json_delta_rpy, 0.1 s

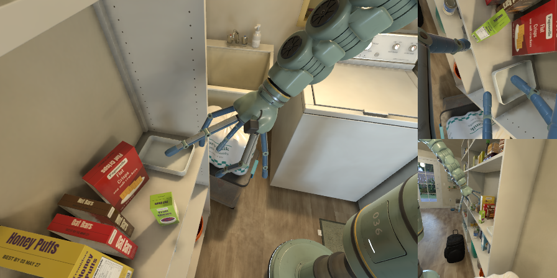R 574 -47 256, 50 27 -82, 41 -91 -5, 81, tips 0 -50 191, 138 -45 166, 26 36 191, -26 36 191, -138 -45 166. Camera 517 240 676, 15 -62 -77, -97 -22 -1

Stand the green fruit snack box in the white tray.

{"arm": {"position": {"x": 15.1, "y": 13.3, "z": -11.8}, "rotation": {"roll": -0.6, "pitch": 0.5, "yaw": 0.0}, "thumb": {"thumb_x": 0.0, "thumb_y": -3.7, "thumb_z": 1.0}, "index": {"index_x": 4.0, "index_y": -1.2, "index_z": -3.0}, "middle": {"middle_x": 3.5, "middle_y": 4.9, "middle_z": 1.0}, "ring": {"ring_x": -3.5, "ring_y": 4.9, "ring_z": 1.0}, "little": {"little_x": -3.4, "little_y": -1.0, "little_z": -2.9}}}
